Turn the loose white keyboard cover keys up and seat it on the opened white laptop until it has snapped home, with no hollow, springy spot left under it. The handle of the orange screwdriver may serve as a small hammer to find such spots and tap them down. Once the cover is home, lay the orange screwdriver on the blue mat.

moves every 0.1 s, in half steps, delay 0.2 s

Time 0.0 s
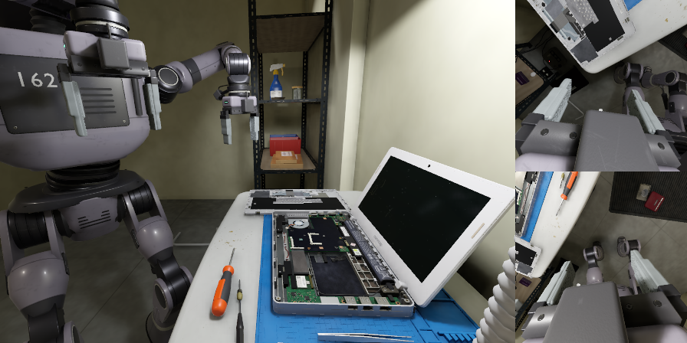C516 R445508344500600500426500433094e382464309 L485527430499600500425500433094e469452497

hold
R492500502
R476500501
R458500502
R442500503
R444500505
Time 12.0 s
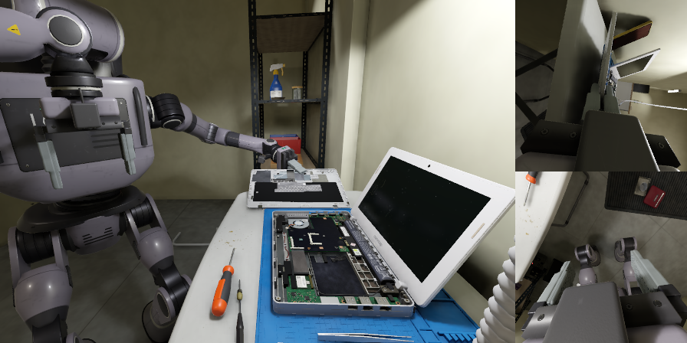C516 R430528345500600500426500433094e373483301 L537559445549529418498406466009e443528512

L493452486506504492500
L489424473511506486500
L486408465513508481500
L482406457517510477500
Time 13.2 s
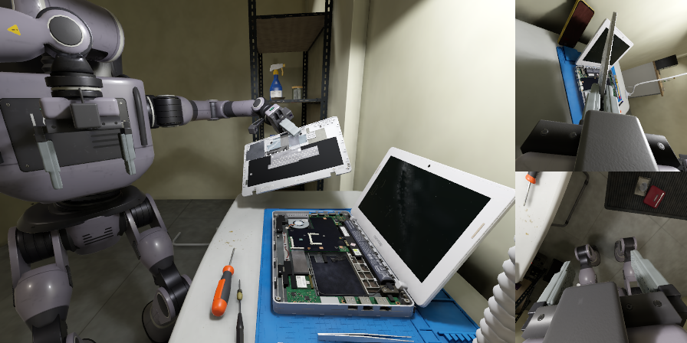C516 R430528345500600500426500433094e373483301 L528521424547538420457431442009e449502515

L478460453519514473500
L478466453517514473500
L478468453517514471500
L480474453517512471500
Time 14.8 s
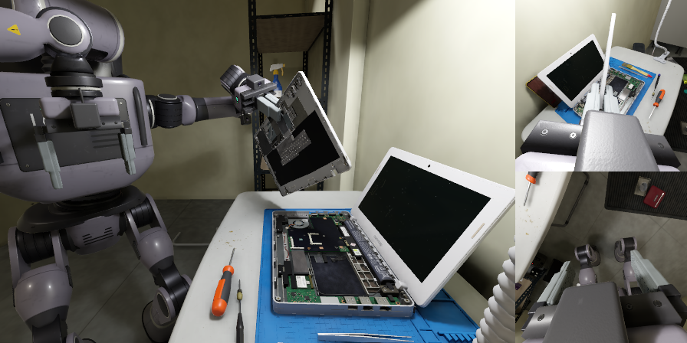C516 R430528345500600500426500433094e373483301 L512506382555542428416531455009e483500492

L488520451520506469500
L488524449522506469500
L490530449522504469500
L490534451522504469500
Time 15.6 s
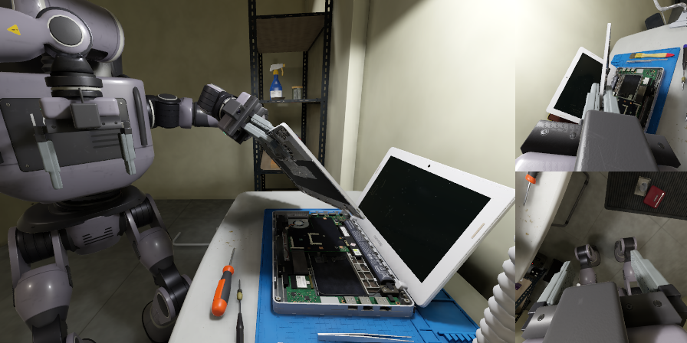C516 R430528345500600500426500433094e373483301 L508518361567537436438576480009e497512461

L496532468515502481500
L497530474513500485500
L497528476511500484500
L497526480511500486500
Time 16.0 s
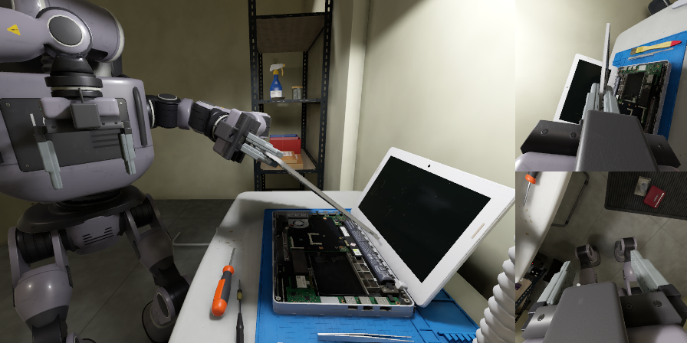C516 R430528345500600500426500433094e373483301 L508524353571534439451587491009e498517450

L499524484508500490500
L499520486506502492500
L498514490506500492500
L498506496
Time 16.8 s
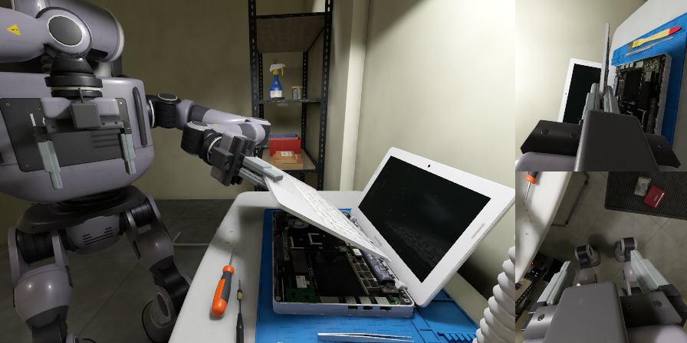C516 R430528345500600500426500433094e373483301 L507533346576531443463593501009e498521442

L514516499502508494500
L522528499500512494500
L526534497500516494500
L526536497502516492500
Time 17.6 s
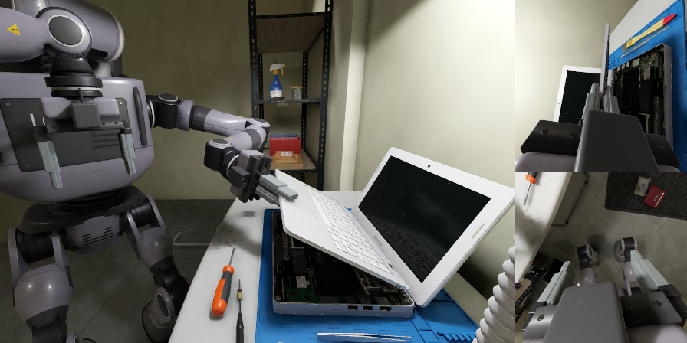C516 R430528345500600500426500433094e373483301 L513542345569527433469595507009e497522451

L500518502500500498500
L494518500
L492524502500500498500
L490526502
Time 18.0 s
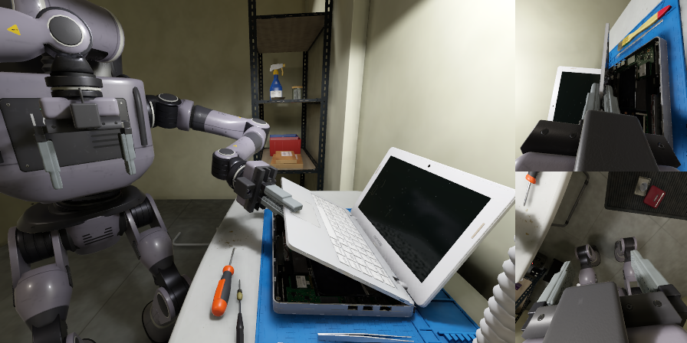C516 R430528345500600500426500433094e373483301 L515548345566526430471595508009e497523452

L492526502
L494520502
L496514502
L498510502
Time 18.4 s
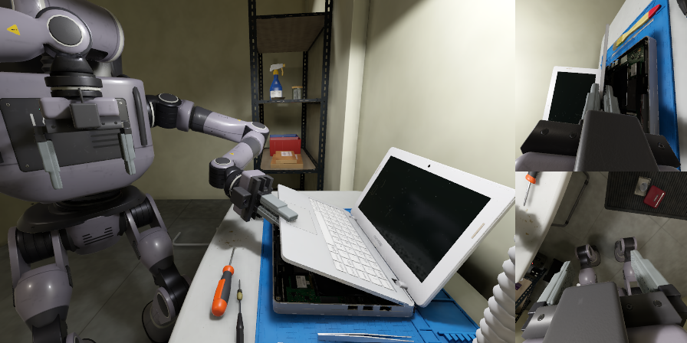C516 R430528345500600500426500433094e373483301 L513553345567525430472596507009e496526452

hold
hold
hold
L504496502
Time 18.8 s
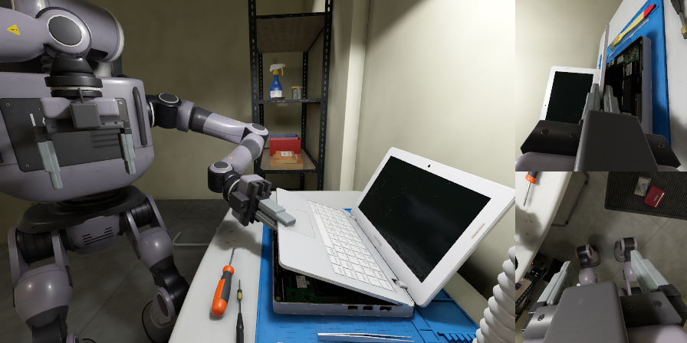C516 R430528345500600500426500433094e373483301 L513555345567525430472596507009e495527451

L506490502
L510482500
L512476501
L512474501
L512474501
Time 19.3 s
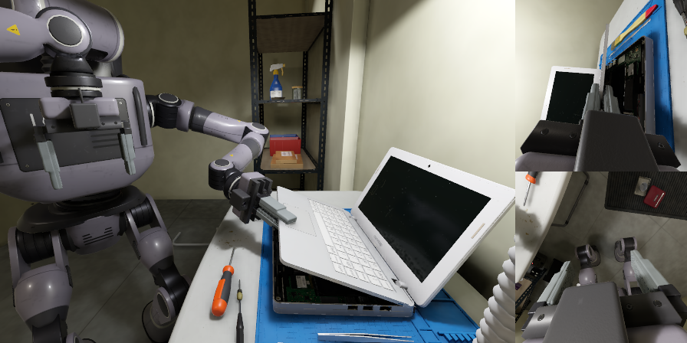C516 R430528345500600500426500433094e373483301 L513553345567526430471595508009e496526452

L508472500
L504472500
L502476500
L500482500
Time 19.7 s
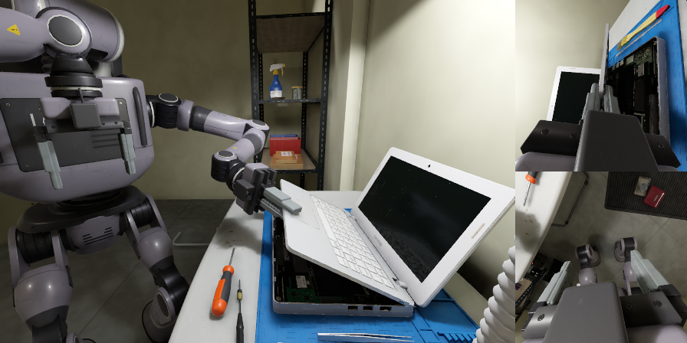C516 R430528345500600500426500433094e373483301 L515548345567526430471595508009e496523453

L500488500
hold
hold
hold
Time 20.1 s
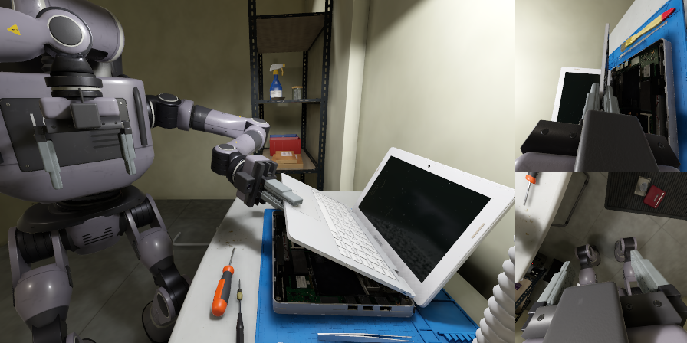C516 R430528345500600500426500433094e373483301 L516544345567526430471595508009e497522453

L498506498
L498512498
L498516500
L498518500
L494520500e500502496
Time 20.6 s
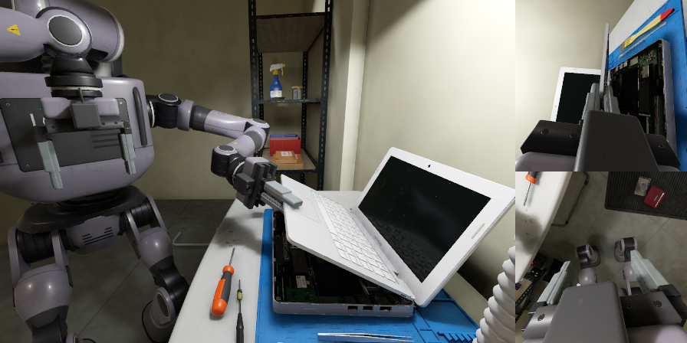C516 R430528345500600500426500433094e373483301 L515546345567526430471595508009e497523453

L492522502
L490524502
L490524502
L492520502
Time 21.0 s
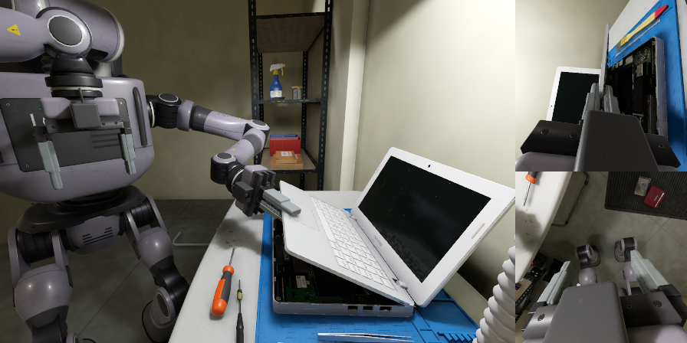C516 R430528345500600500426500433094e373483301 L515549345567525430472596507009e496524452

L494514502
hold
hold
L500502500
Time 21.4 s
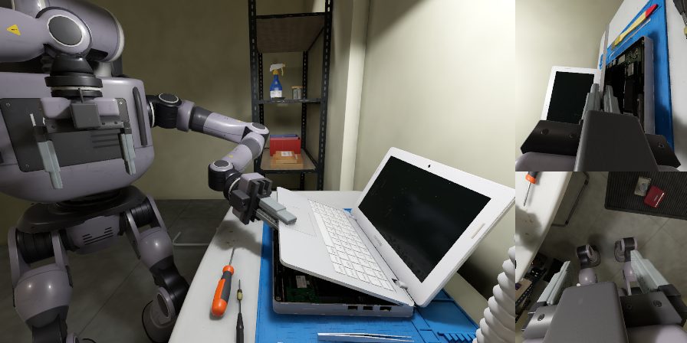C516 R430528345500600500426500433094e373483301 L513554345567525430472596507009e496526451

hold
L500500500
L502496500
L504490500
L508482500502500500500
L510476500
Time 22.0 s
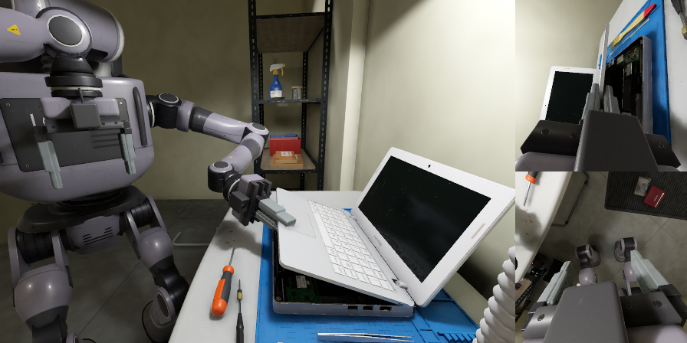C516 R430528345500600500426500433094e373483301 L513554345567525430472596507009e496526451

L510474500
L508474500
L506474500
L502474500
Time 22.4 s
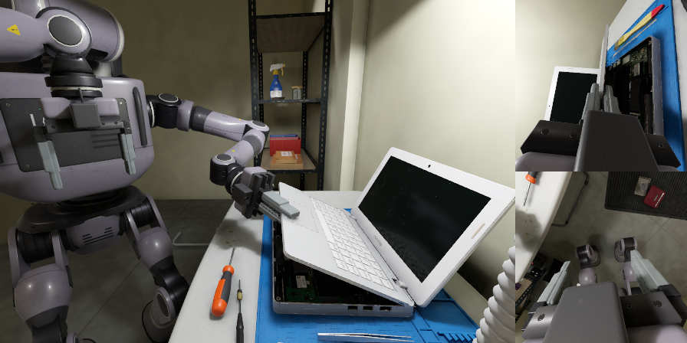C516 R430528345500600500426500433094e373483301 L514551345567526430471595508009e496524452

L500476500
L500484500
L500490500
hold
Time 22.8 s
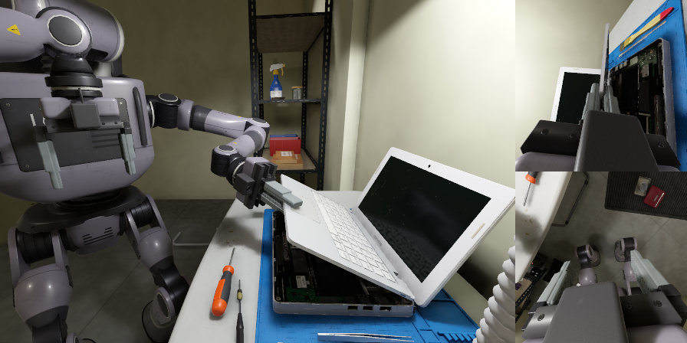C516 R430528345500600500426500433094e373483301 L515545345567526430471595508009e497522452

hold
hold
L500506498
L500514498
L498518500
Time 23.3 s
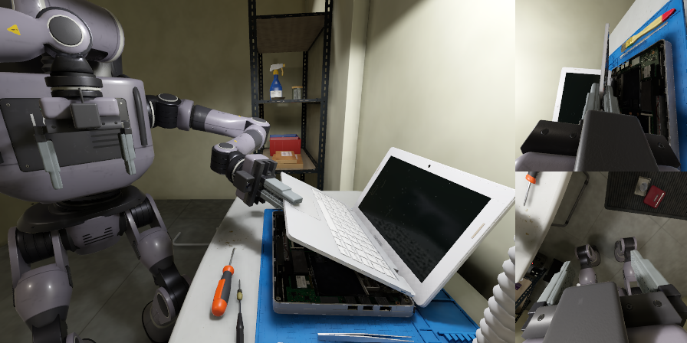C516 R430528345500600500426500433094e373483301 L515544345567526430471595508009e497521453

L498520502
L496520502
L492522500
L488524499
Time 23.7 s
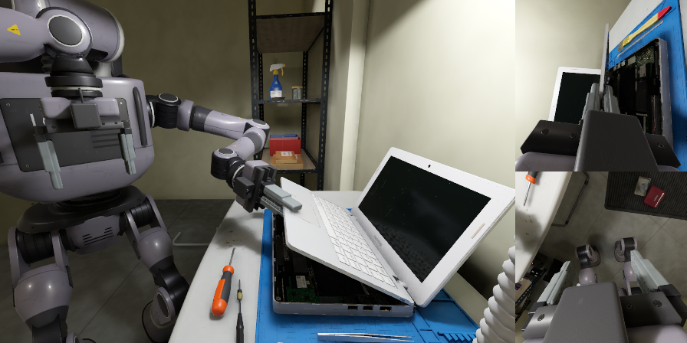C516 R430528345500600500426500433094e373483301 L515547345567526430471595508009e496523452

L490524502
L492518502
L494514502
L496510500502500502500
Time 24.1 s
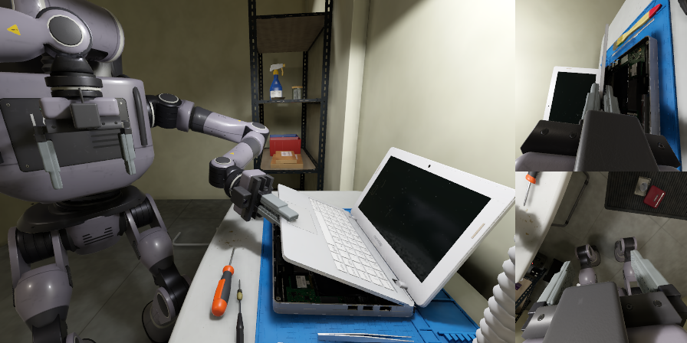C516 R430528345500600500426500433094e373483301 L514552345567525430472596508009e496526452

hold
hold
hold
L502496500
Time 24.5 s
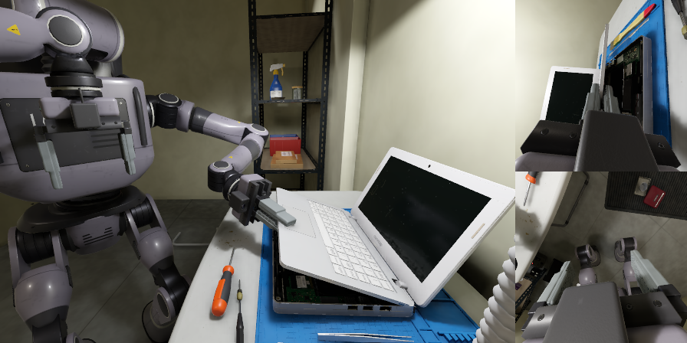C516 R430528345500600500426500433094e373483301 L513554345567525430472596508009e495527451

L504490500
L508482500e506482502
L510476500
L510474500
L508474500
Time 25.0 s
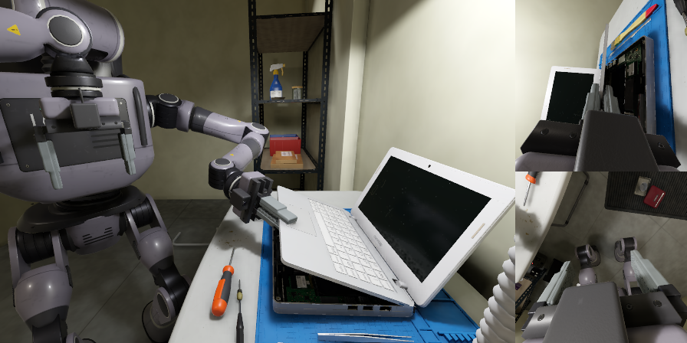C516 R430528345500600500426500433094e373483301 L513553345567526430471595508009e496525451

L506474500
L502474500
L502476500
L500482500
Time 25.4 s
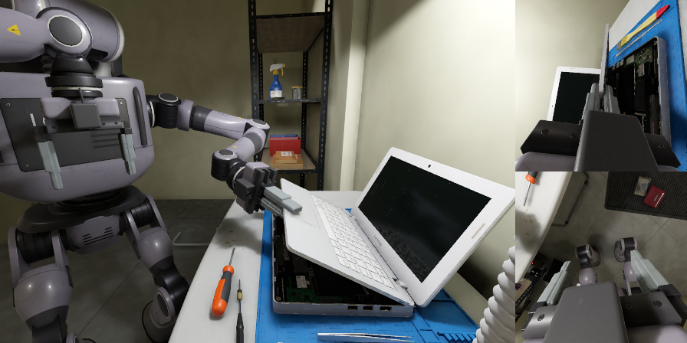C516 R430528345500600500426500433094e373483301 L515548345566527430470595509009e497523452

hold
hold
L500498500
hold
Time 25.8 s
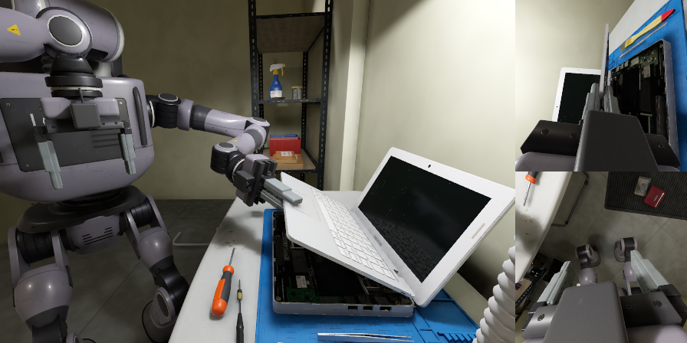C516 R430528345500600500426500433094e373483301 L515544345566527430470595509009e497521452

hold
L500504502
L500510502
L500516502
L498520502500500498500
L496522502
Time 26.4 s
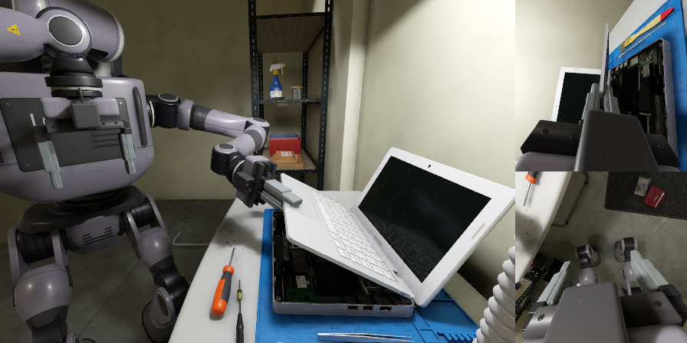C516 R430528345500600500426500433094e373483301 L515545345567527430471595508009e497522453

L492522502
L490524500
L490526502
L492522502
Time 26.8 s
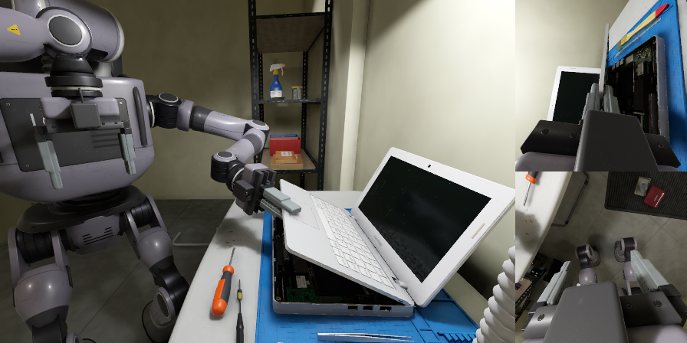C516 R430528345500600500426500433094e373483301 L515549346567526430472596508009e496524452

L494516502
L496510500
hold
L500502500
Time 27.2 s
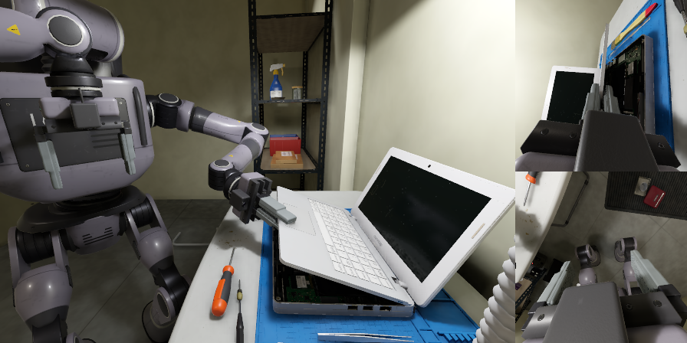C516 R430528345500600500426500433094e373483301 L513554346567525430472596508009e495527452

hold
hold
hold
L502502500500500502523
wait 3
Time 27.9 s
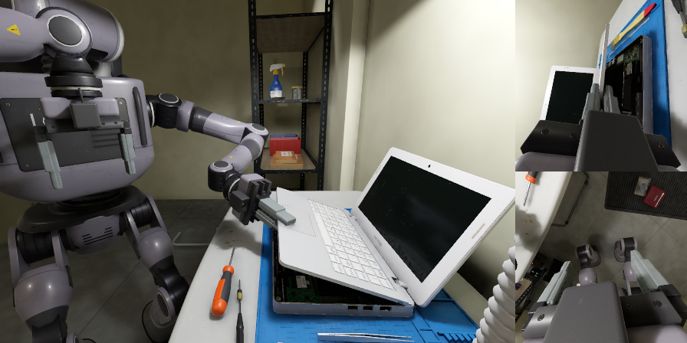C516 R430528345500600500426500433094e373483301 L513554346567525430472596507009e495527452

hold
hold
hold
L500502500502500506500
L500504500501500514500
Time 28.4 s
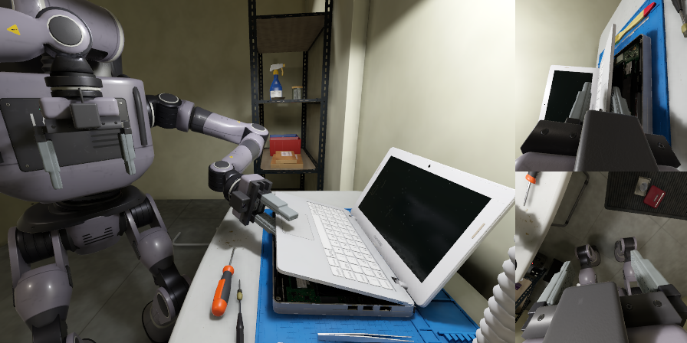C516 R430528345500600500426500433094e373483301 L513555346567526430471595508032e495527452

L502508500501500520500
L502512500503500526500
L502514500503500528500e506480502
L500514500503500530500
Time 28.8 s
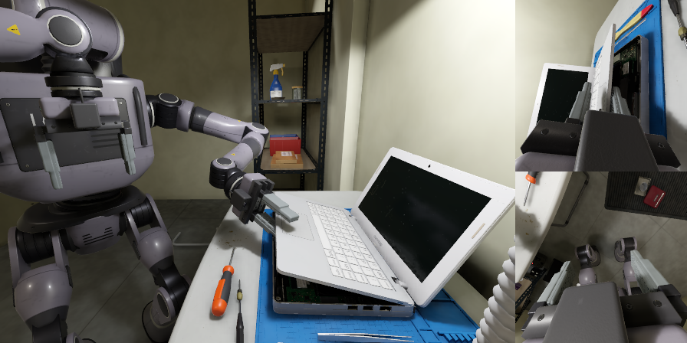C516 R430528345500600500426500433094e373483301 L513555346565531430465593508032e496526452

L496514500503500528500
L490514500503500528500
L482512501501502522500
L478510503501500514500
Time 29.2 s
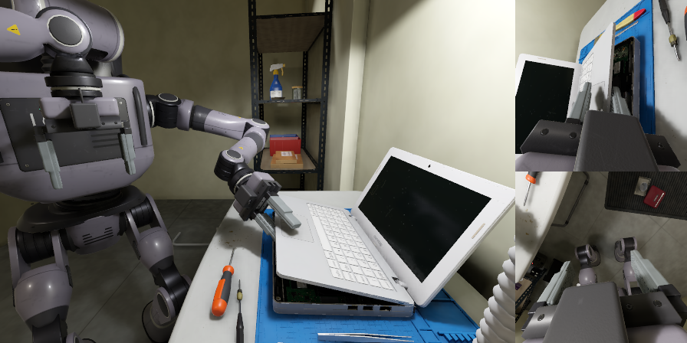C516 R430528345500600500426500433094e373483301 L513558346557545431446583509032e497522453

L478510501502500508500
L480510499
L482508501500500502500
L484508501
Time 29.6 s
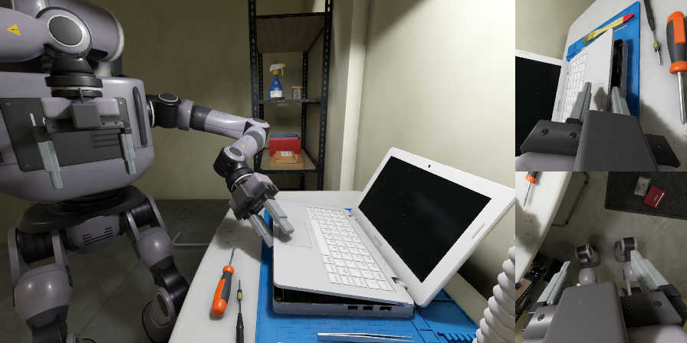C516 R430528345500600500426500433094e373483301 L509561346550553431434575510032e497522453

L482504501
L480500503
L482498503
L486498501
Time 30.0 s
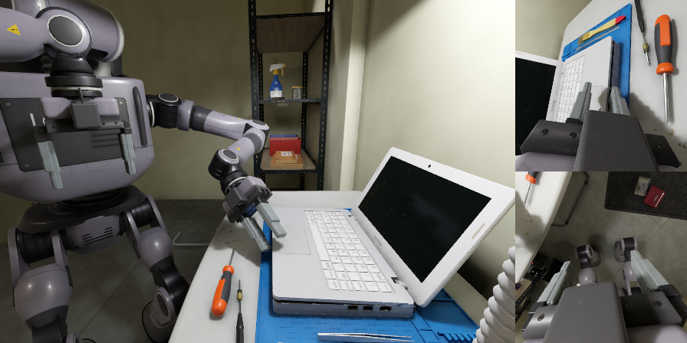C516 R430528345500600500426500433094e373483301 L505563346549554431433574510032e496524452

L490498500
hold
hold
hold
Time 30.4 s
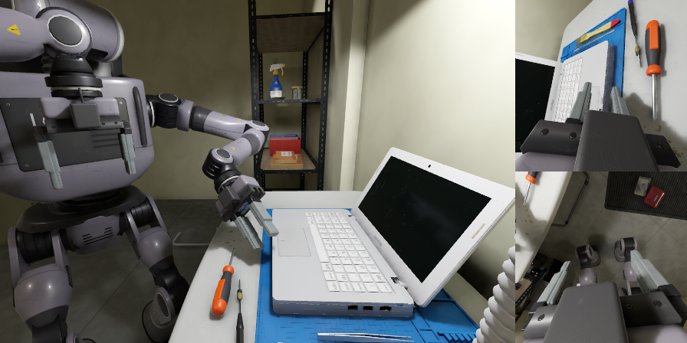C516 R430528345500600500426500433094e373483301 L502562346549554432433574510032e496524452

L502486504502500500500
L505474512506500502490
L516474533516498507500
L525482553527496511482
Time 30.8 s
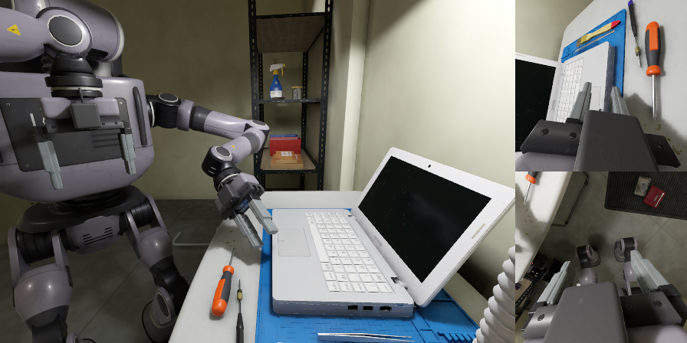C516 R430528345500600500426500433094e373483301 L501561347549554432433574510032e496524452

L527492565533494514500
L527500567535494516494
L525504567535494516500
L527506567533494516494
